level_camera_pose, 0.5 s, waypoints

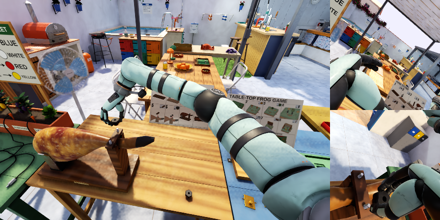R -184 357 404, 1 100 -1, -85 0 -52, 23, tips 13 21 105, 18 55 105, 3 57 105. L -482 220 317, 95 6 30, 29 6 -95, 81, tips 12 18 99, 18 -97 100, 4 -98 101. Base. Head -21 34. Camera 677, 1 59 80, 100 -2 0
R454589351501600499415500448023t500500500i500500500m500500500 L380555329595506530529506405081t500500500i500500500m500500500 B500500500 E500500

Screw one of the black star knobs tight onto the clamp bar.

R454592352501600500415501448008t501513497i499492498m500495499 Li500499500 E500501
